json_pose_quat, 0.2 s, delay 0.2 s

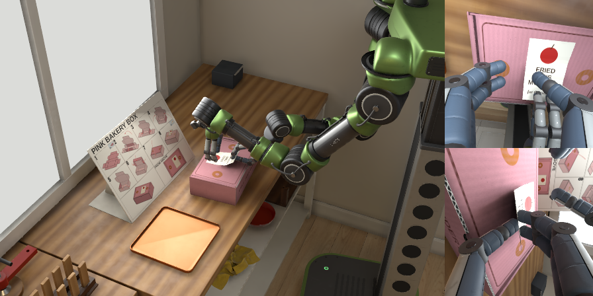R 535 -12 114, 83 -8 -54, 54 -5 84, 0, tips 0 -7 145, 12 6 146, -12 6 146. L 603 35 148, 0 0 -100, -7 -100 0, 34, tips 0 26 145, 12 -25 147, -12 -25 147. Base. Camera 163 1589 1414, 20 -77 -61, -97 -26 0
{"right": {"position": [0.535, -0.012, 0.114], "rotation": [0.354, 0.649, 0.593, 0.319], "gripper": 0.000, "thumb": [0.000, -0.007, 0.145], "index": [0.012, 0.006, 0.146], "middle": [-0.012, 0.006, 0.146]}, "left": {"position": [0.603, 0.035, 0.148], "rotation": [0.001, 0.999, -0.036, -0.002], "gripper": 0.034, "thumb": [0.000, 0.026, 0.145], "index": [0.012, -0.025, 0.147], "middle": [-0.012, -0.025, 0.147]}, "base": [0.000, 0.000, 0.000]}

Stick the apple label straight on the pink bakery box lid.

{"right": {"position": [0.532, -0.012, 0.113], "rotation": [0.355, 0.651, 0.591, 0.318], "thumb": [0.000, 0.001, 0.141], "index": [0.012, -0.001, 0.144], "middle": [-0.012, 0.000, 0.143]}, "left": {"position": [0.604, -0.016, 0.106], "rotation": [-0.001, 0.999, -0.045, 0.002], "gripper": 0.033, "thumb": [0.000, 0.026, 0.146]}}
